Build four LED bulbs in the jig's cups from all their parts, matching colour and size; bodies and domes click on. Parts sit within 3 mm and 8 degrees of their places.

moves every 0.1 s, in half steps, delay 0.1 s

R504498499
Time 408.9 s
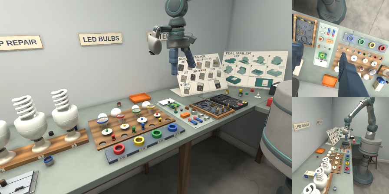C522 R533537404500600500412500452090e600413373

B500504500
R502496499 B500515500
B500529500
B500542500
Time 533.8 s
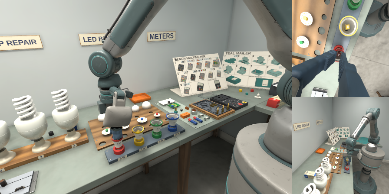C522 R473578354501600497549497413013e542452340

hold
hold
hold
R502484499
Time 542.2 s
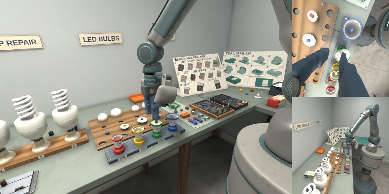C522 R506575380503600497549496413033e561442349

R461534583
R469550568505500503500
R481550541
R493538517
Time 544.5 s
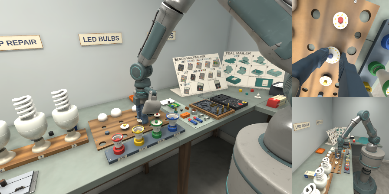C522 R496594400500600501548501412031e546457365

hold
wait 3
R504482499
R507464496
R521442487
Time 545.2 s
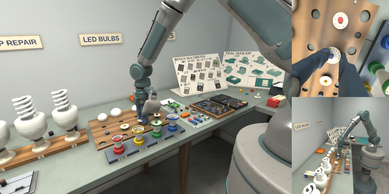C522 R496593400500600501548501412030e547456365

R538432475
R562436464
R576452455
R583466449
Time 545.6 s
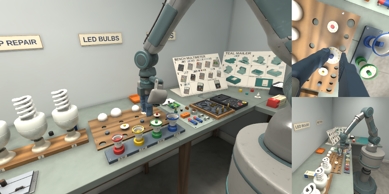C522 R504580396499600501548501412030e557447358

R586474446
R586478448
R579482452
R558492465
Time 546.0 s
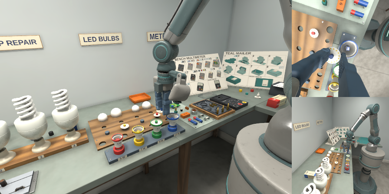C522 R522574385499600501548502412030e572438348

R534502481
R514504491
R505500496
hold
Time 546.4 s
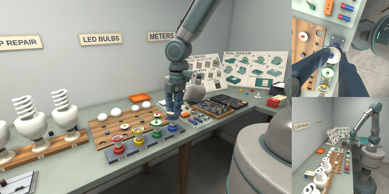C522 R530574380500600501548501412030e577436344

hold
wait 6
R504504499
R504510499499498498500
R502512499
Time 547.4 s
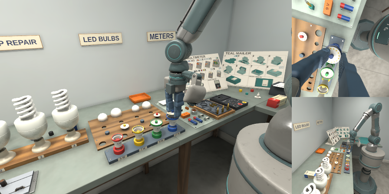C522 R530575380500600500548500412030e577436345

R500508500500500500500
R502504499
R504500499500500500510
R504498499500500500504
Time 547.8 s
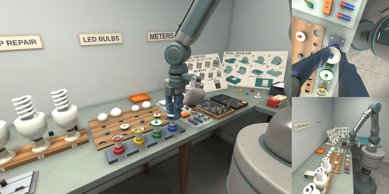C522 R530577380501600500549500413030e575437346

hold
hold
hold
hold
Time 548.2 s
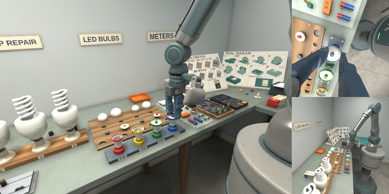C522 R531577380501600500549500413034e575437346

hold
hold
hold
hold
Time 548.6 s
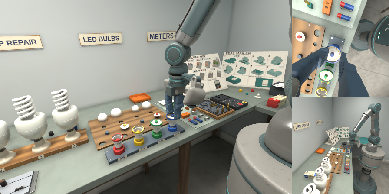C522 R530577380501600500549500413034e575437346

hold
R499488503
R495480510
R486484536
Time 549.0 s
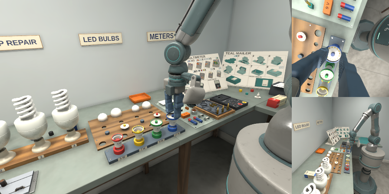C522 R530576380501600500549500413034e576436346

R473494561498500501494
R466504578
R465512582
R464518580499500498500
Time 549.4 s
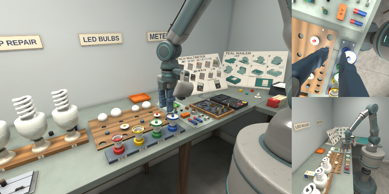C522 R523575394501600499549498413029e571439352

R466524578
R471536568500500500500
R477544555
R487540531
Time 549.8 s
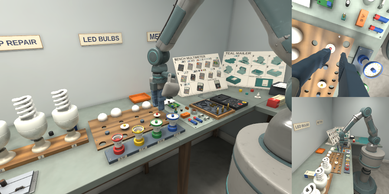C522 R516582410502600497549497413028e562448365

R497530511
R502514499
hold
hold
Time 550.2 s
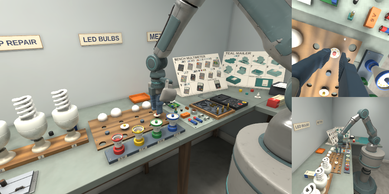C522 R515588413502600498549497413028e558452370

hold
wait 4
R502512499
R502524499
R502526499
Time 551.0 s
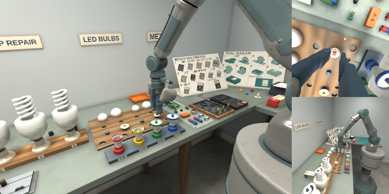C522 R515589413501600498549498413028e557453371

R502518499
R502508499
hold
hold
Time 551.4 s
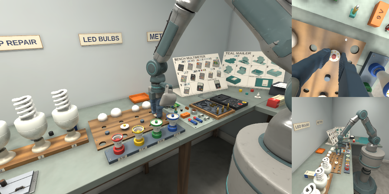C522 R514594413502600498549498413028e555455372

R502498499498500501491
hold
hold
hold
